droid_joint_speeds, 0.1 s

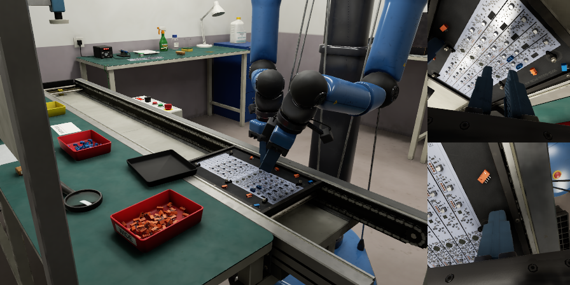R joints -35 -5 106 0 -102 -37, 347 -26 797, 0 0 -100, -95 31 0, 0. L joints -10 9 97 26 -104 -53, 468 51 853, -7 -42 -91, 93 29 -21, 20. Torso joints 692. Base. Camera 1154 443 1215, -72 -59 -37, -64 77 0

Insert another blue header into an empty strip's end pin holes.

[0.07, -0.07, 0.07, 0.00, 0.00, -0.07, 1.00, 0.00, 0.00, 0.00, 0.00, 0.00, 0.00, 0.79, 0.000, 0.000, 0.000, 0.00]
